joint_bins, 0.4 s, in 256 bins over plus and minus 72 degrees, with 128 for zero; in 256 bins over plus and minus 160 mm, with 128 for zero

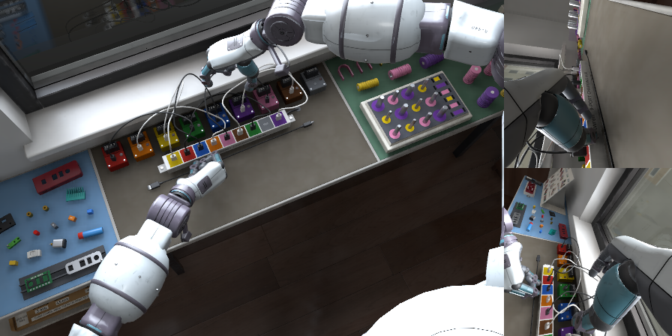R joints 105 38 -105 91 106 -39 -16, 740 -34 287, -1 5 -100, 47 88 4, 50, tips 22 10 153, 22 106 155, 9 54 93. L joints 40 44 -60 101 42 -18 -48, 679 78 35, 75 -8 -65, -3 99 -16, 7, tips 21 -38 153, 23 -78 155, 9 -54 92. Torso joints 557. Base. Camera 148 151 1299, 34 -14 -93, -39 -92 0

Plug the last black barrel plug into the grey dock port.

137 123 112 139 89 139 197 107 128 128 128 128 128 128 128 128 128 128 128 128 128 128 128 128 16 128 128 128 128 128 128 128 128 128 128 128 128 128
